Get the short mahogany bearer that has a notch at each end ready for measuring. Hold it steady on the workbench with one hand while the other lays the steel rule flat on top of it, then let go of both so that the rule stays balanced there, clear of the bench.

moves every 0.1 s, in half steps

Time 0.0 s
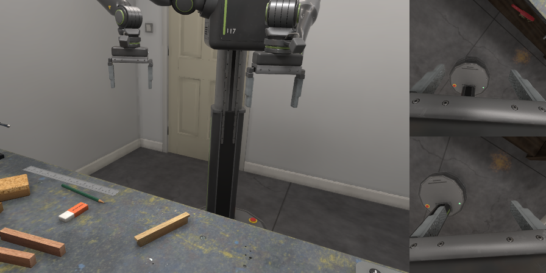C520 R442552501500600500401500486110e397460545 L545546435500600500401500486110e568518500

R499496504500500500460 L503498503500500500460
R498496501500504500460 L503500503498502501460
R500498494500508500460 L504504501495506504460
R500500484498516501460 L508510500491510507460
R499502473498526501460 L512514499488516510460
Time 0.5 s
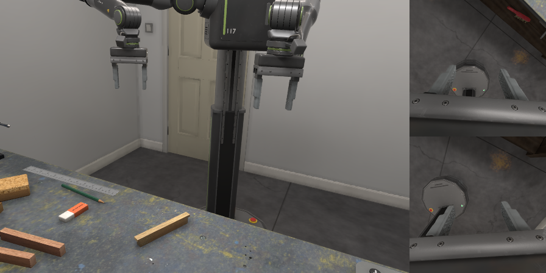C520 R441552497500600499400500496071e395472550 L546548435497600496400496492070e569521501

R500502465500532500462 L515520496485522513500
R503504458500536500500 L517522493482526516500
R502504454501538502500 L519522493480526516500
R502504454501538502500 L519520495480524516500
R502504454500538500500 L518518497479524514500
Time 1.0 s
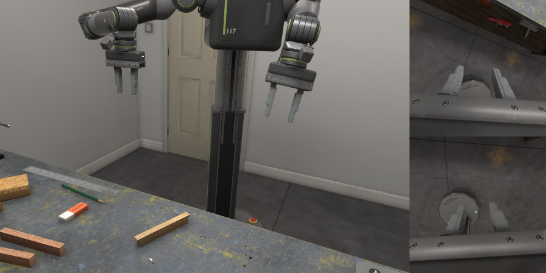C520 R441554485500600500405500530040e400504546 L550554432480596481403483517048e574532508

R500504456498538501500 L516516500477524515500
R498504457499538502500 L517514501475522515500
R500504456501538502500 L519510501475522515500
R502504454500538500500 L521510500475520513500
R502504454498536501500 L523508500473520514500
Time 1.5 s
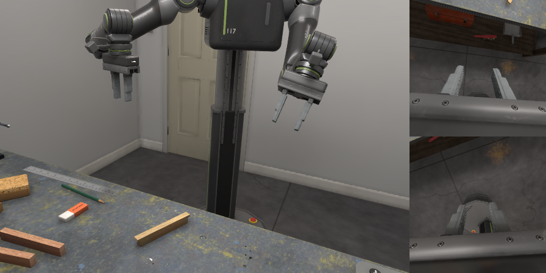C520 R441556471500600500422500562040e409520536 L555558432462586465412478542048e581542516

R500504454498538501500 L521506502473520514500
R500504454500538500500 L522506506473518514500
R500504454500538500500 L525504508473518514500
R500504456499538502500 L525502508471516514500
R502504456499538502500 L525498508471516514500
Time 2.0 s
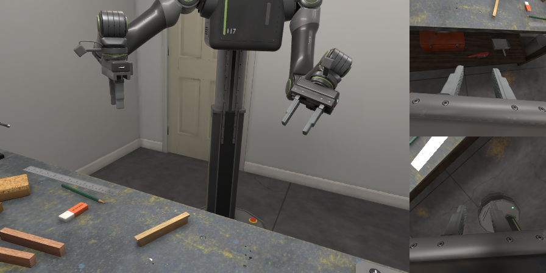C520 R441557459500600500446500584040e418527525 L560559432446570453423480560048e591550525

R502504454498538501500 L528498511471516514500
R500504454498536501500 L530496512468514513500
R500504454500536500500 L531496514468512513500
R500504454500538500500 L531494514470512512500
R500502454499538502500 L532492516470512512500
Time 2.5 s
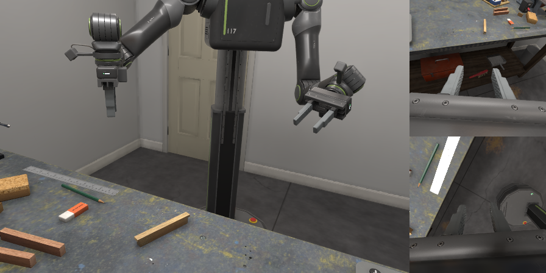C520 R441559446501600501480499598040e427529514 L568559435432548445433491574048e603556535

R502502456499536502500 L528492517474510511500
R503502458498536501500 L525494514480506510500
R500502463498532501500 L518496512486504508500
R500502469500526500500 L513496509489504505500
R500502477500520500500
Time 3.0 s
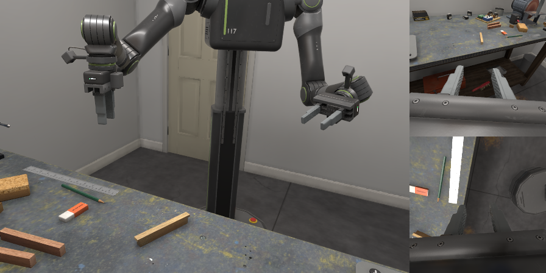C520 R440560434500600501513499599040e434528504 L574557438425532442439500579048e611558541

R500500485498514501500 L503498503499500502500
R503498495
hold
hold
hold
hold
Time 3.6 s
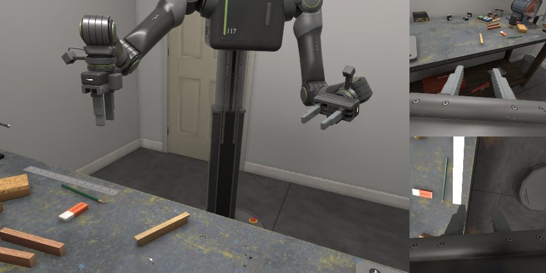C520 R440561432500600500517500599040e436528502 L574557438425531442439500579048e611558542

hold
R503498503500502500500
R504496505 L502496506
hold
hold
hold
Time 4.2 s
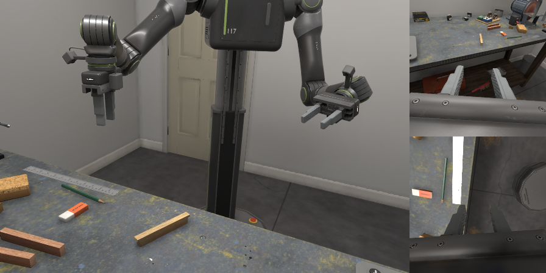C520 R441561432500600500518500598040e436528503 L574557438425531442439500579048e611558542

L502500501
R501506502e507508494 L502508501e502506493
R503522503e507524494 L503522503e502522493
R503536503e507538494 L503538503e501536496
R501546502e507544496 L501548502e499540496
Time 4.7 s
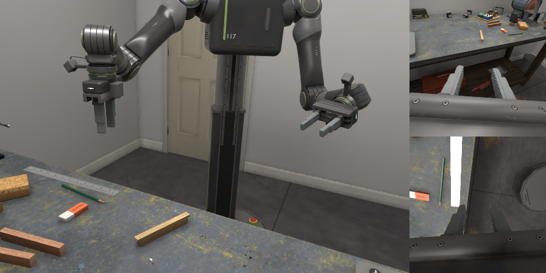C520 R441567432500600500518500598040e436533503 L574564438425531442439500579048e611563542

R501548502e507544496 L501550502e499540496
R501542504e507542496 L501542504e501538496
R503536503e505540495 L501536504e502538493
R503536503e505540495 L503536503e502538493
R501536504e505540495 L502536501e502538493
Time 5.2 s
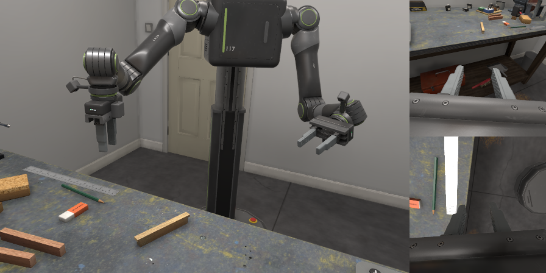C520 R441579433500600500518500598040e436544503 L574576439425531442439500579048e611574542

R501538502e505540495 L501538502e500538494
R501536502e507540494 L501538502e500538494
R502528501e504536493 L501530502e502538493
R503512503e504522493 L503514503e504524491
L503502503
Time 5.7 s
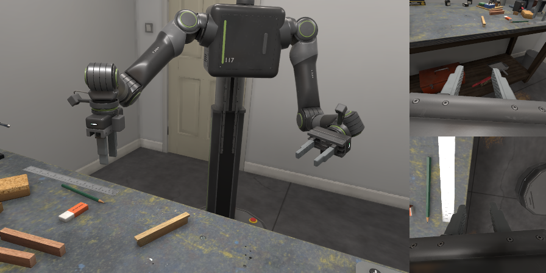C520 R441587432500600500518500598040e436554502 L574583438425531442439500579048e611584542

R501496504
hold
hold
R501498489500504500500
R501496475500508500500
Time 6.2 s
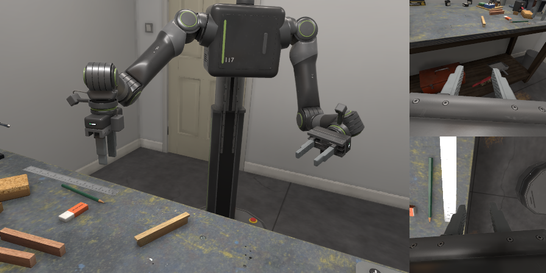C520 R440586431500600500520500598040e436553502 L574583438425531442439500579048e611584542

R503494451501516502500
R502494433501522502500
R503500435498522501500
R500508448498518501500
R500514471498510501500
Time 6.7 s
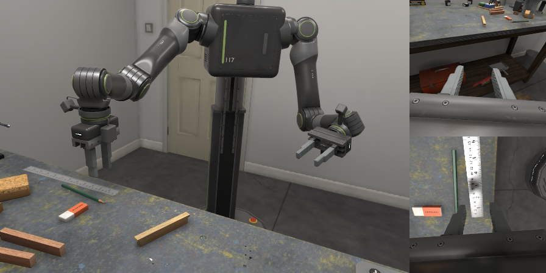C520 R440587416500600501536499593040e446545488 L574583438425531442439500579048e611584542

R500514492498504501500
R501508502
hold
hold
hold
hold
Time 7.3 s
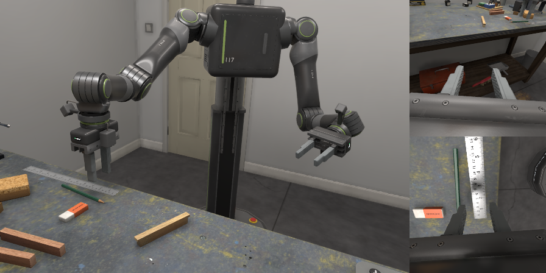C520 R440590414500600500537500593040e447545487 L574583438425531442439500579048e611584542

R504508505
R506520507
R505530505
R505532503
R504528505
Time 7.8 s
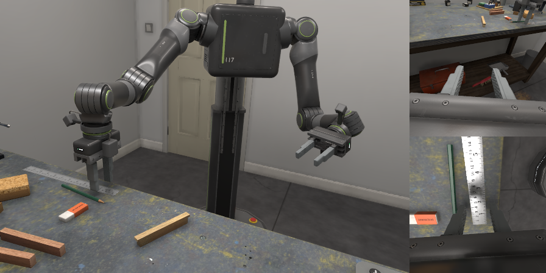C520 R441597415500600500537500593040e449547488 L574583438425531442439500579048e611584542

R504520505
R501512504
R501506504
hold
hold
hold
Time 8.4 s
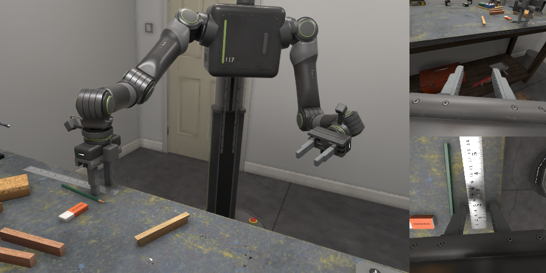C520 R441599415500600500537500593040e449548488 L574583438425531442439500579048e611584542

hold
R504502505500498500490
R505504511500494500500
R507504519500488500500
R510504528502482499500
R509504531500480500500
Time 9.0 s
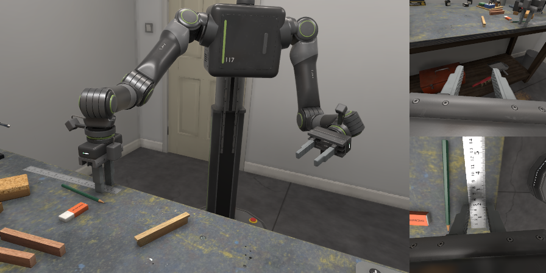C520 R442599417500600499529501596030e448550491 L574583438425531442439500579048e611584542

R508504535502478499500
R506504538502476499500
R506504538500476500500
R506504538500476500497
R504502538502476501509
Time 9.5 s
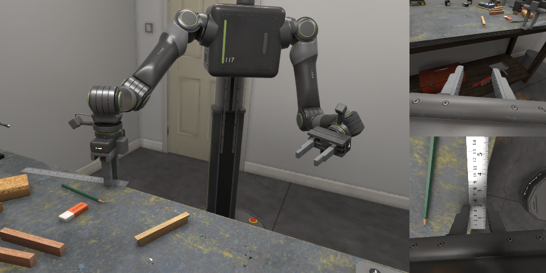C520 R444599426500600499508501600030e444557499 L574583439425531442439500579048e611584542

R502502537502478501500
R501504535502480499505
R502502529502486499500 L501498502
R502502520502490499500
R502504514503496495500
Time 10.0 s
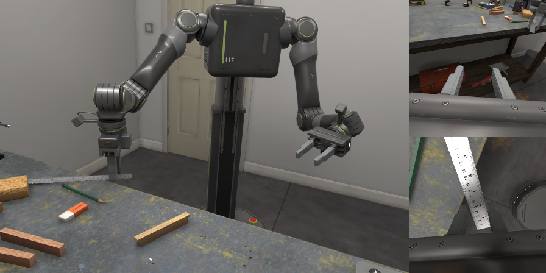C520 R444600433500600499492501600033e440560505 L574583438425531442439500579048e611584542

R502504506502502491500
R503502503502506485500
R503502503500506479500
R503500503499502475500
R503500503501500475500
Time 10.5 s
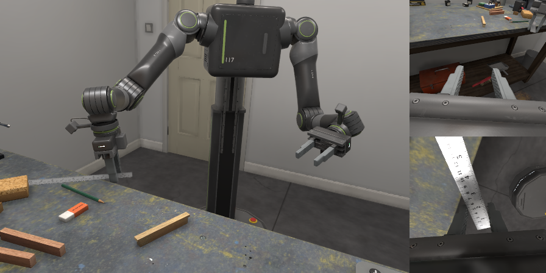C520 R445601433516599500495500600033e436558506 L574583438425531442439500579048e611584542

R502498501501500481500
R502496501501500489500
hold
R503498503499500498500
R503498503499500498489
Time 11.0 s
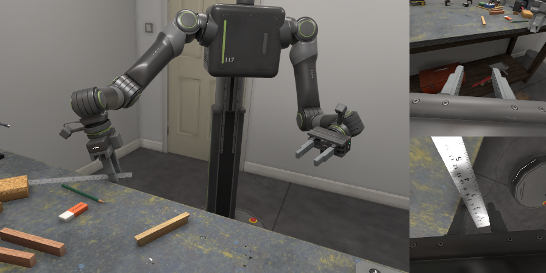C520 R445601433526597501495500600033e435556506 L574583438425531442439500579048e611584542

hold
hold
hold
hold
hold
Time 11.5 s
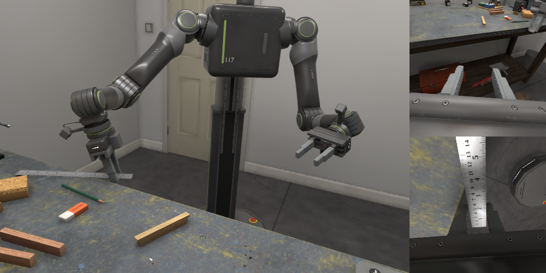C520 R445601433526596501495500600027e435556506 L574583438425531442439500579048e611584542

hold
R501496502501502502493
R501496502501502502504
R503498503498500501500
R503498503
hold
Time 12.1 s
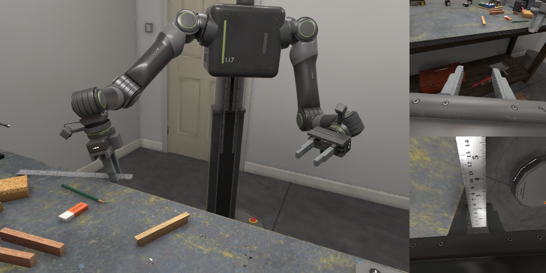C520 R445601433526597501496500600027e435556506 L574583438425531442439500579048e611584542

hold
hold
hold
R501484502
R502466499
R510448491501498502500
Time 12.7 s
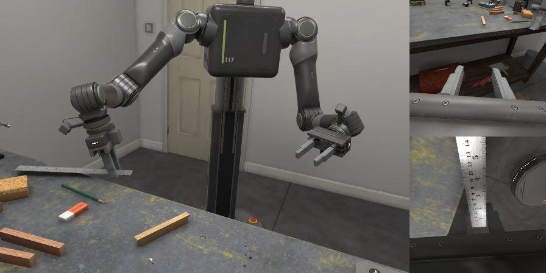C520 R445597433526597501496500600027e434555506 L574583438425531442439500579048e611584542

R525438485500494500500
R558456486500490500500
R591486491500486500500
R607504495501484502500
R608510499500484500500
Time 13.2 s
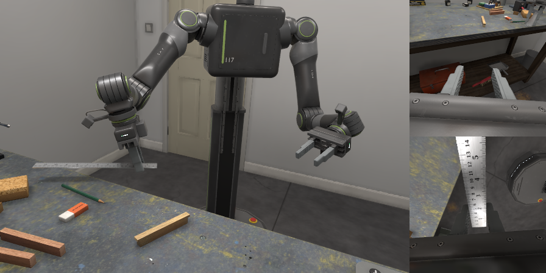C520 R465591429525597504484500599027e444556498 L574583438425531442439500579048e611584542

R606514501500484500500
R606514501500484500500
R606510499500484500500
R606504499500484500500
R608500501500484500500
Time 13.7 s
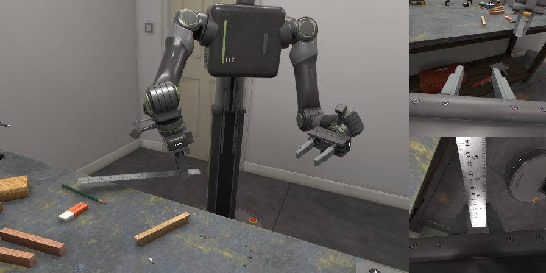C520 R494594429525597508469499595027e466562494 L574583438425531442439500579048e611584542

R608496501498484501500
R606490499498484501500
R604484500500484500500
R604482500500484500500
R604480500500484500500
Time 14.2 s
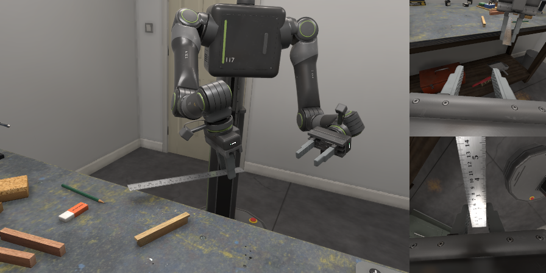C520 R524591428523597512455500589027e489560489 L574583438425531442439500579048e611584542

R604478500500484500500
R602478501498486501500
R600482501498486501500
R596484500500486500500
R579488501499488498500 L493498498
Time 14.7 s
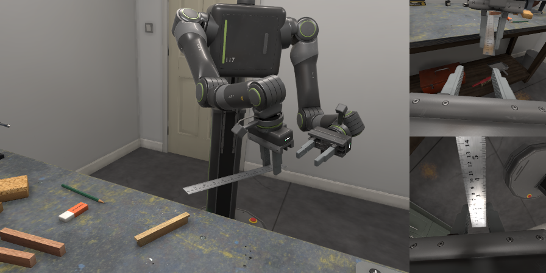C520 R549587427521597515444499583027e509549485 L574583438425531442439500579048e611584542

R563492501498490499500 L485500492500502500500
R542496501498494501500 L472502483
R525496501500496500500 L464504475499502498500
R509496504 L464504475
L469502480500502500500
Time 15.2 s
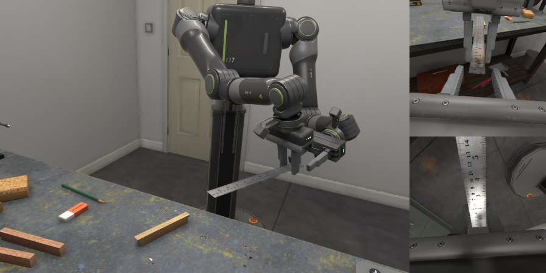C520 R560586427520597516439499579027e516542484 L567585432424531443440500580048e606583536

L477500486
L485500492
hold
hold
L499498502498500501474
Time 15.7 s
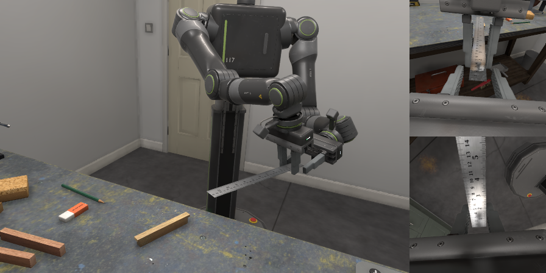C520 R560586427520597516439500579027e516542484 L565585430424531443440500580048e604582534

L499498502
hold
hold
R499498502
hold
hold
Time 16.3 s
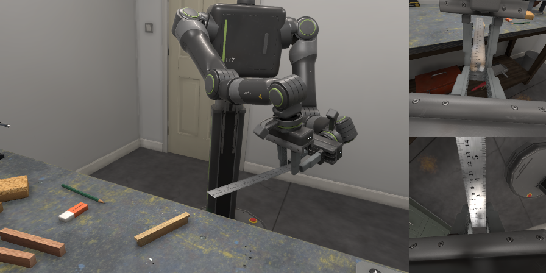C520 R560586427520597516439500579027e516542484 L565585430424531443440500580027e604582534

L499498502499500498493
L499498502499500498504
hold
hold
hold
R497498503499500502500
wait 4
R495498504 L497498503
hold
R495498504
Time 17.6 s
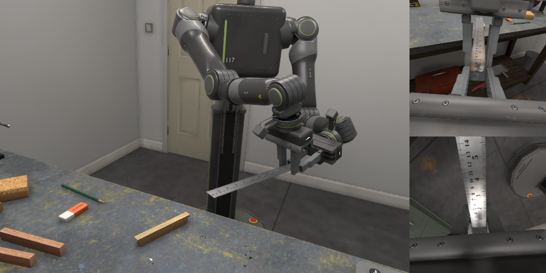C520 R560586427520597516439500579027e516542484 L564585430424530443440500580027e603582534

hold
hold
R497498503500500500519
hold
L499496502500500500500
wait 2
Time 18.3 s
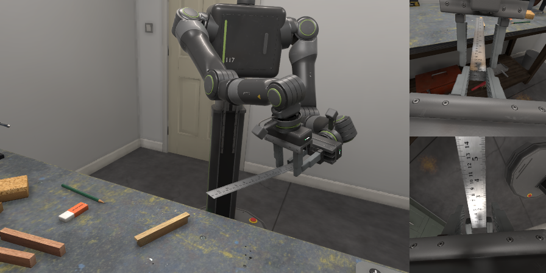C520 R560586427520597516439500579046e515542484 L564585430424531443440500580027e603582534

hold
hold
R499486504 L499498502500504500500
R497472503 L499498504500506500500
R479458491495498505500 L499498504500508500500
R456448477493498510500 L497498505500510500500
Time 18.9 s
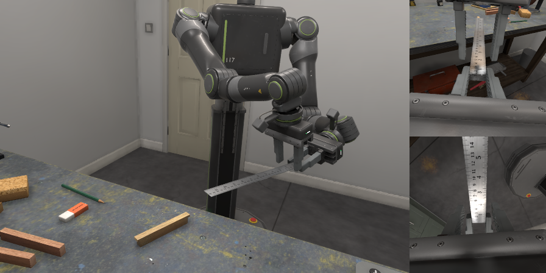C520 R559583427520597516439500579046e515541483 L564585431422531446443500582027e604581533

R435444462489498513500 L497498505500508500500
R421448454486498516500 L497498503500506500500
R416454451485496519500
R415456449485496521500 L497496503
R413456450483498521500
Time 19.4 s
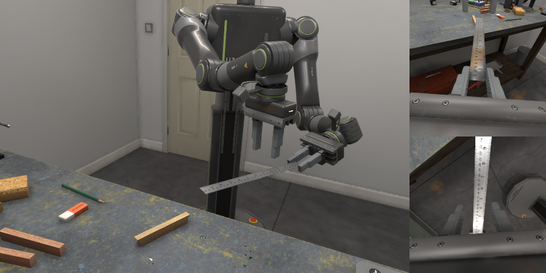C520 R538568413503600503436499577046e508533476 L564585431419532450448500585027e606580531

R413456450483498519500
R415456449483496519500
R415456449483496519500
R415456449483496519500
R415456449483496519500
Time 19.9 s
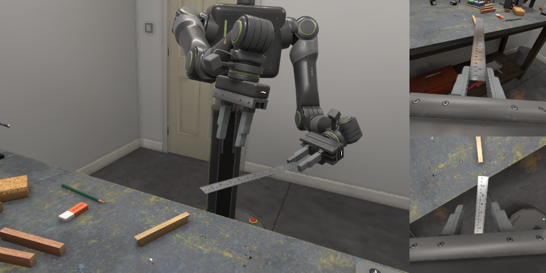C520 R514556397484598487434500575046e500525471 L564585431419532450448500585027e605580531

R418456450485496519500
R423458453484498517500
R435464462485498514500
R448472471489498511500
R464478481492498508500
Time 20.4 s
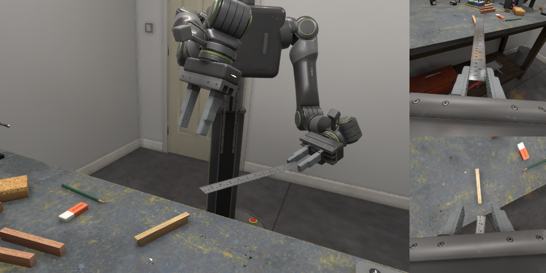C520 R496547386472593475432500574046e494516468 L564585431419532450448500585027e605580531

R477486492495500505500
R489492499497500503500
hold
hold
hold
hold
